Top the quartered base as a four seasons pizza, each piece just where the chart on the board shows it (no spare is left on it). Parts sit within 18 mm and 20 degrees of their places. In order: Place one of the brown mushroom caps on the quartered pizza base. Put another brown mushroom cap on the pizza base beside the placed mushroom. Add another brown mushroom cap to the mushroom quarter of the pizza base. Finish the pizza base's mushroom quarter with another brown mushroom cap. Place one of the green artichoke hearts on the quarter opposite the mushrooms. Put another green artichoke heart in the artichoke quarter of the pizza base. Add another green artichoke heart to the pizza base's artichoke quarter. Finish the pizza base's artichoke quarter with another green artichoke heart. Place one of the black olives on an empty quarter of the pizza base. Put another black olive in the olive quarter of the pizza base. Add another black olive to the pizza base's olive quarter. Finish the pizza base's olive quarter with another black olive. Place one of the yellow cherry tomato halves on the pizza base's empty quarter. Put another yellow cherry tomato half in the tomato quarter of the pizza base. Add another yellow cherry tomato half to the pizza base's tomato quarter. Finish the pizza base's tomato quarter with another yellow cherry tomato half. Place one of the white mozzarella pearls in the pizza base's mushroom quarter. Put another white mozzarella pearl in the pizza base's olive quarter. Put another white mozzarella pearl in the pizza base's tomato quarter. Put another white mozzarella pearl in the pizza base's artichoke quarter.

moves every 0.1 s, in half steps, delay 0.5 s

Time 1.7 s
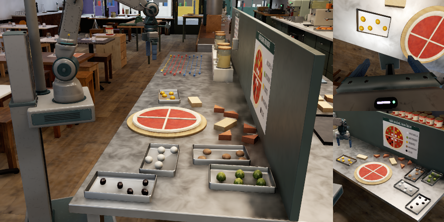C519 R478573670500600500531500405110e397486646

hold
B497500497
B488500490
B475500479
B462501467
R495498497 B452502458
B444503451
R499500497 B438503449
B435503446
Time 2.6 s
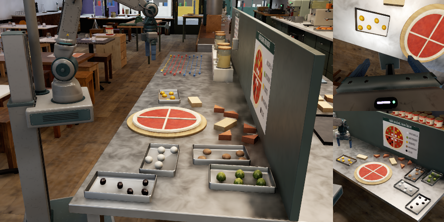C519 R476573667499600499529500404110e396486646

B434503446
B436503446
B440503450
B447503455
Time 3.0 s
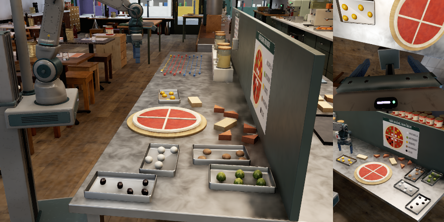C519 R458573646499600500517500401110e378486637

R502500501 B456502463
B466501474
R503500502 B478501485
B491501493
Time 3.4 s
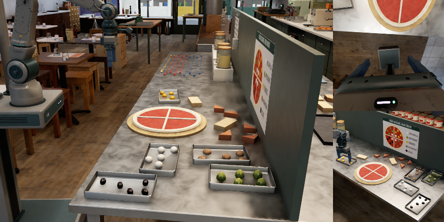C519 R435573627499600500503500400110e351486628

R503502502 B501500494
B506500487
B509500476
R499498497 B512500465
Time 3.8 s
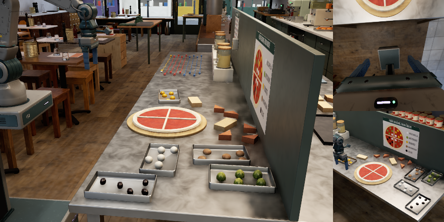C519 R413573613500600500491500400110e331486624

R501500496 B516500456
B519500447
B521499440
B523499432
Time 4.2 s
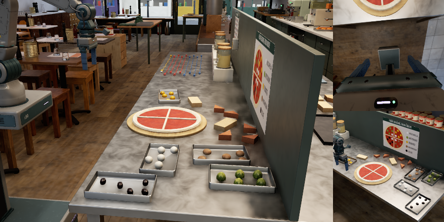C519 R413573611499600500488500401110e329486624

B526498427
R501500498 B528498422
B529498418
B530498416
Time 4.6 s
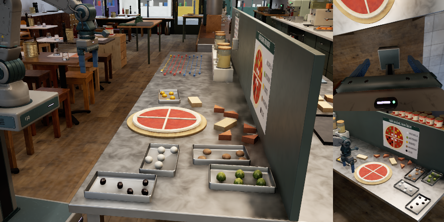C519 R416573594499600500476500403110e334486619

R498500499 B531497413
B531497412
B531497414
B530497418
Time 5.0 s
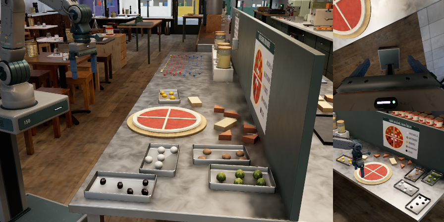C519 R417573571499600500459500409110e342486608

B529497421
B528498426
B526498433
B523498438
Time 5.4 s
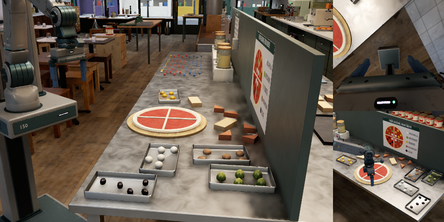C519 R410573535499600500435500424110e347486594

B520498444
B518499453
R502500501 B515499462
B511499471
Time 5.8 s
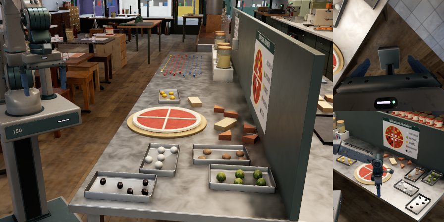C519 R397573509499600500420500440110e349486580

B507499479
R501498503 B504499489
B502499498
B504499509
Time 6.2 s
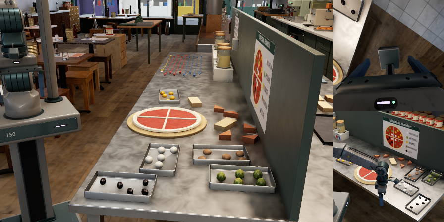C519 R384573492500600500411500454110e349486569

B507499519
B511500530
R503500499 B515500540
R502500501 B519500549
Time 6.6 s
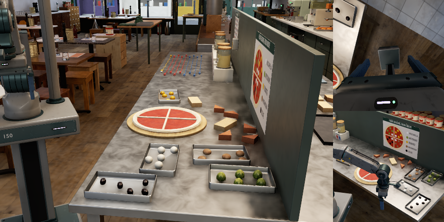C519 R380573487500600500409500459110e348486565

B523501557
B526501566
R502500501 B528501573
B530502579
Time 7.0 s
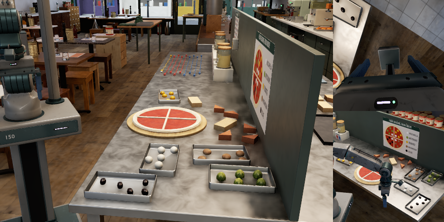C519 R388573487500600500411500454110e351486563

R502500501 B532502585
B533503588
B534503589
B535503590
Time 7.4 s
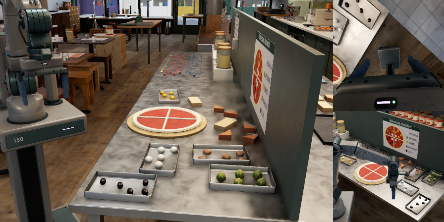C519 R410573488500600500420500440110e360486558

B535503587
B534503586
B532503583
B531503579
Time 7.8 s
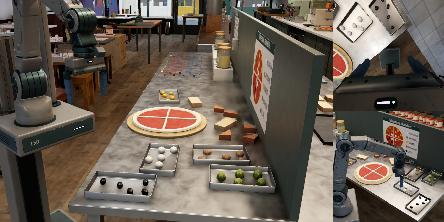C519 R437573495499600500433500425110e376486553

B529503573
B527503566
B524503558
B521502549
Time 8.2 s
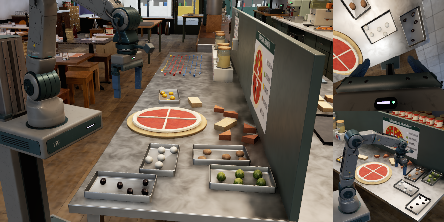C519 R470573513499600500457500410110e393486552

B517502539
B513502531
R498498499 B510502522
B506501512
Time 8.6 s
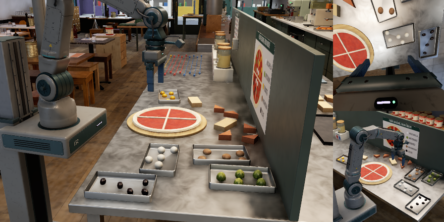C519 R491573533499600500476500403110e408486555

R498500496
R498500496
hold
hold
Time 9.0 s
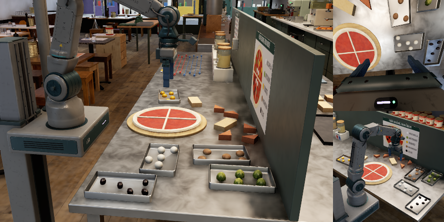C519 R501573545499600500488500401110e417486558

R516508491500500500460 B500500500
R532514481500500500460
R554526467500498500460
R571536459500498500473
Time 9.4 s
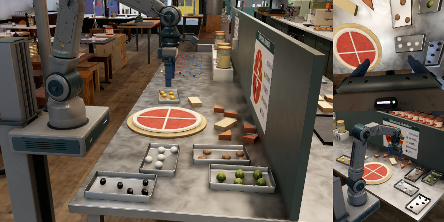C519 R501573545500600500489500401110e418486558

R579542455500498500500
R583544453
R582546451499496497500
R580550453
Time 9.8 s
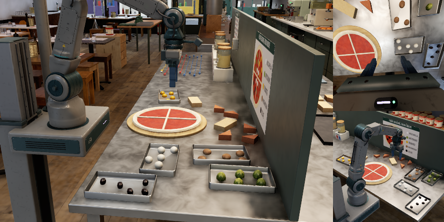C519 R506575543499600500489500401056e422487557

R578554454
R576558455500496500500
R573564458
R568570461499496497500
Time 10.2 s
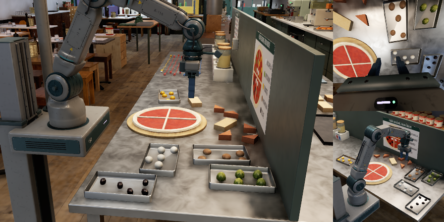C519 R523584533499600500490500400043e439494550

R559580467
R550586473499498497500
R535592480
R523588487500498500500
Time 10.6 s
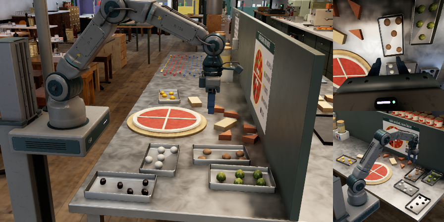C519 R539596523499600500493500400043e456506543

R512568493
R504546498
R500522500
hold
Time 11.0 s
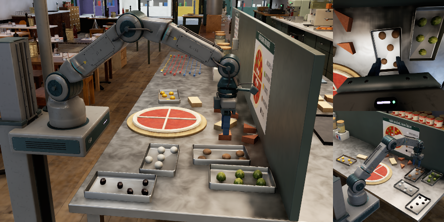C519 R550613517500600500495500400043e469521538

R500500500
hold
hold
R498504499
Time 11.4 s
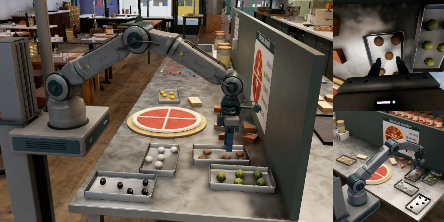C519 R553626516499600500496500400043e475530536

R498508499
R498510499
R500510500
R498510499
R498510499
R498510499
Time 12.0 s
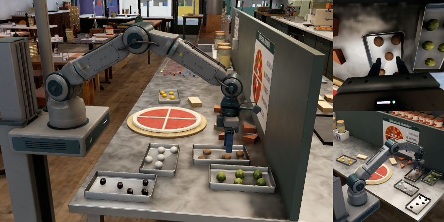C519 R552627516500600500496500400043e475531536

R500510500
R500510500
R498510499
R498510499
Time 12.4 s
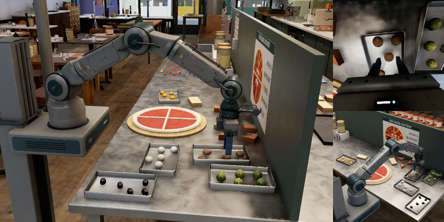C519 R552629515500600500496500400043e475531535

R498510499
R500510500
R500510500
R500510500
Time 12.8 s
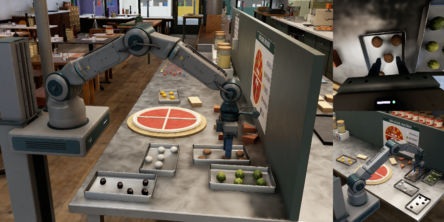C519 R552631515500600500496500400043e476532535

R500510500
hold
hold
R500500500498498499484
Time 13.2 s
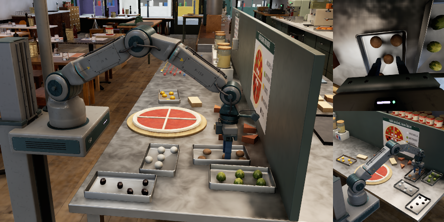C519 R552633515500600500496500400043e476533535

hold
R500500500500500500500
hold
R500500500500500500497
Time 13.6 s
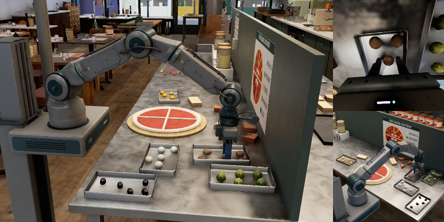C519 R552636515500600500496500400043e477534535

hold
hold
R500480500
R498456503
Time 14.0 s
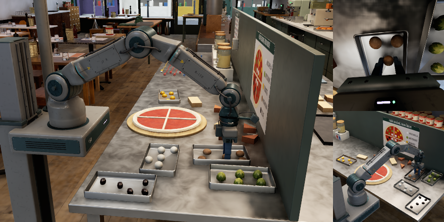C519 R552636515500600500496500400030e477534535

R483432518
R467424538
R449438560500498500500
R434462576
R426484583502496501500
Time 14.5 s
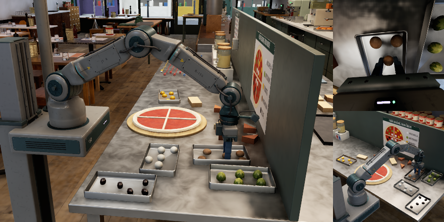C519 R552633515500600500496500400029e476533535

R427492586
R427498586
R427500586500498500500
R425500585500496500500
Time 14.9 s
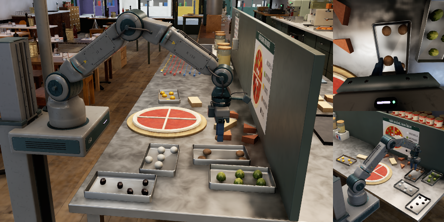C519 R544620525501600499497500400029e469520540

R425500585501496503500
R427500586501496503500
R427500586
R424500586500498500500
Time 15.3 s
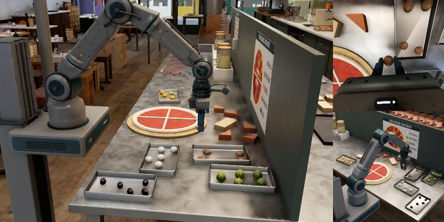C519 R528618543501600500499500400029e458507549

R424500586500498500500
R427502586502496501500
R430502581
R442502567
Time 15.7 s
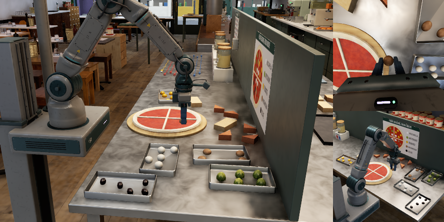C519 R513618561500600500502500400029e449499557

R456502550500498500500
R476502527
hold
hold
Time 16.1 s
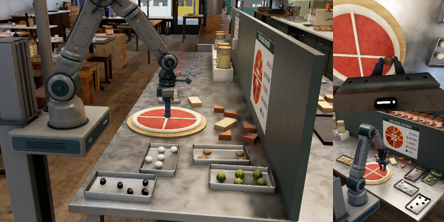C519 R497618579500600500504500400029e440494565

hold
R499516502
R497532501
R497546501
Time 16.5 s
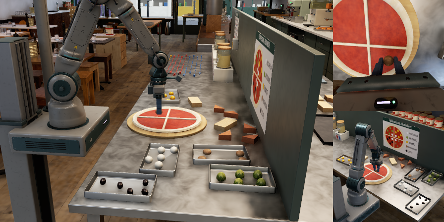C519 R490618588501600500505500400029e435492569

R500548500
R500540500
R500526500
R500516500
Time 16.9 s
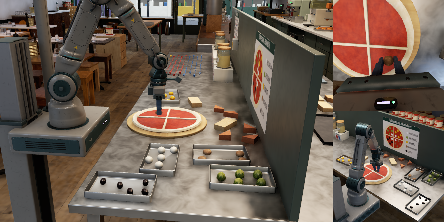C519 R489621588500600500505500400029e436492569

R500510500
R500506500
hold
hold
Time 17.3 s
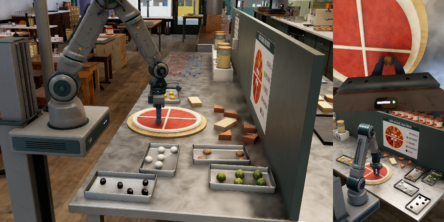C519 R489630588500600500505500400029e443496571

R500500500500500500507
hold
hold
hold
R500490500
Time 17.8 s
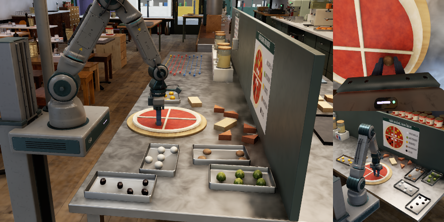C519 R489631588500600500505500400029e445497571

R500470500
R512448489
R532432471
R554438452499500497500
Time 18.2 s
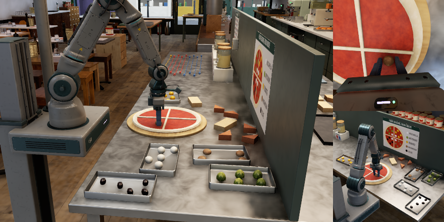C519 R489631588500600500505500400036e445497571

R572460438501500496500
R583482428501500496507
R588494424499500494500
R588500424500500493500
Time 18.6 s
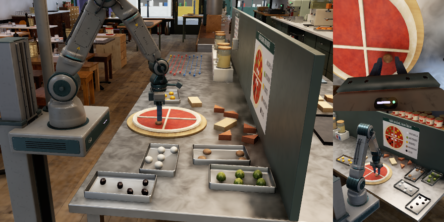C519 R491624587501600500505500400036e441495570

R587502426500500493500
R587504426500500493500
R587506426
R587506426499500494500
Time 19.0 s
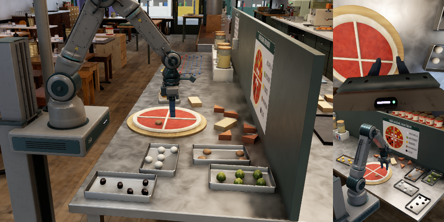C519 R504616575503600500505500400043e441494564

R588506424500500493500
R587504426500500493500
R587502426500500493500
R587504426500500493500
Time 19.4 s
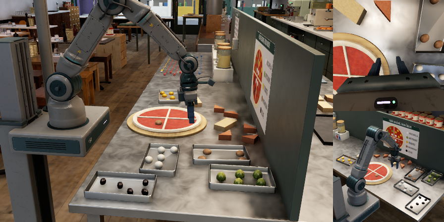C519 R525617558508600501505500400043e451500557

R587508426500500493500
R582522430500500493500
R574540437
R555550455499500494500
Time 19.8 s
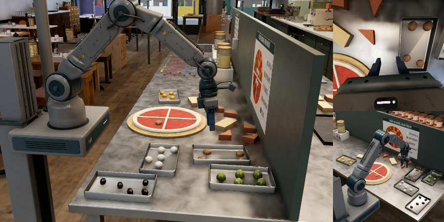C519 R543618542511599501505500400043e461510549

R529548479
R509532494
R500516500
hold
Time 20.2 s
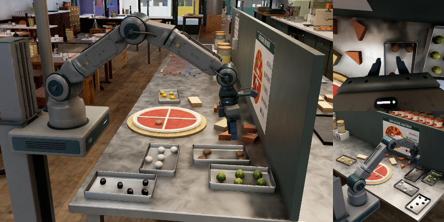C519 R559620528515599501505500400043e471523541

hold
hold
hold
R498502499
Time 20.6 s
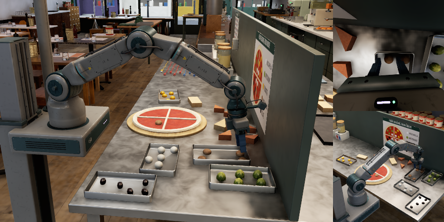C519 R566630522517598501505500400043e477534537

R498506499
R498506499
R498508499
R498508499
R498510499
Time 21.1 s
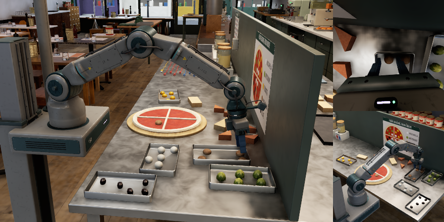C519 R566630522518598501505500400043e477534537

R500510500
R500510500
R500510500
R500508500
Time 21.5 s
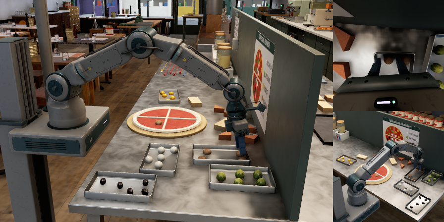C519 R566632522518598501505500400043e477535537

R500504500
hold
R500500500500500500483
hold
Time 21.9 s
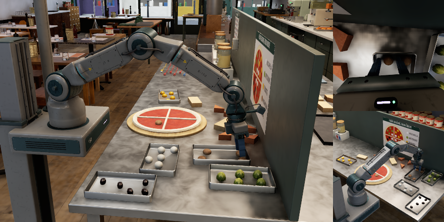C519 R566634522518598501505500400043e478536537

hold
hold
hold
hold
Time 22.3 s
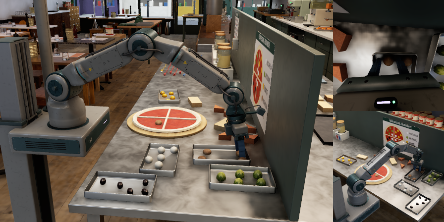C519 R566635522518598501505500400043e478536537

R500480500
R496458502
R480434515500496500500
R458428530500490500500e456430504
R435442545500484500500
R417466557502482501500
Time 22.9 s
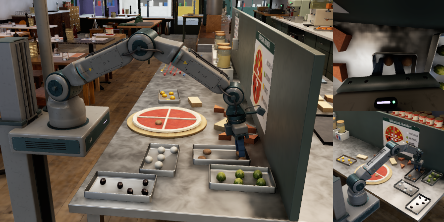C519 R566635522518598501505500400029e478536537

R410484565501480503500
R409494566499478502500
R407500565500478500500
R407500565502478501500
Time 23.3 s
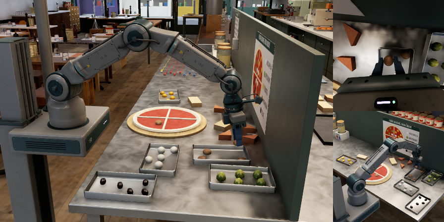C519 R562623525518598501508500400029e473526538

R408500563501478503500
R409500566499478502500
R409502566500478500500
R409500566500478500500
